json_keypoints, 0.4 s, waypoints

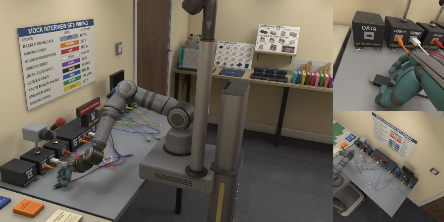R 495 287 14, 29 46 -84, 84 -54 0, 17, tips 14 18 91, 14 60 91, 6 36 62. Base. Camera -294 1217 806, 31 -88 -36, -94 -34 4
{"arm": {"points": [459.5, 232.2, 115.0, 479.2, 297.2, 14.3, 510.5, 277.1, 14.3], "thumb": [13.7, 18.5, 90.6], "index": [13.8, 60.4, 91.5], "middle": [5.6, 36.2, 62.2]}, "base": [0.0, 0.0, 0.000]}

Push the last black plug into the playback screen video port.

{"arm": {"points": [467.7, 227.6, 98.4, 479.0, 294.8, -2.1, 512.6, 278.4, -2.4], "thumb": [13.8, 18.2, 91.4], "index": [13.7, 60.4, 91.4], "middle": [5.6, 36.1, 61.4]}}
